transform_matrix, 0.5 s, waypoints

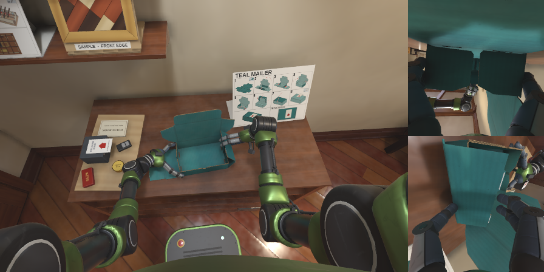R 525 -173 113, 14 71 -69, -22 70 68, 71, tips 0 -43 146, 12 45 146, -12 45 146. L 503 62 41, 3 -91 -41, 100 4 0, 126, tips 0 89 136, 12 -88 138, -12 -92 135. Base. Camera 99 -8 960, 49 -6 -87, -11 -99 0
right matrix: -0.967 -0.217 0.135 0.525 -0.059 0.705 0.707 -0.173 -0.249 0.675 -0.694 0.113; gripper: 0.071; thumb: 0.000 -0.043 0.146; index: 0.012 0.045 0.146; middle: -0.012 0.045 0.146
left matrix: -0.019 0.999 0.033 0.503 0.407 0.038 -0.913 0.062 -0.913 -0.004 -0.407 0.041; gripper: 0.126; thumb: 0.000 0.089 0.136; index: 0.012 -0.088 0.138; middle: -0.012 -0.092 0.135
base: 0.000 0.000 0.000

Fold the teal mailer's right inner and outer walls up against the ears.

right matrix: -0.968 -0.216 0.129 0.523 -0.059 0.695 0.716 -0.135 -0.245 0.686 -0.686 0.122; gripper: 0.072; thumb: 0.000 -0.044 0.146; index: 0.012 0.044 0.147; middle: -0.012 0.044 0.147
left matrix: -0.018 0.999 0.032 0.503 0.407 0.037 -0.913 0.060 -0.913 -0.003 -0.407 0.040; thumb: 0.000 0.082 0.140; index: 0.012 -0.082 0.141; middle: -0.012 -0.085 0.138
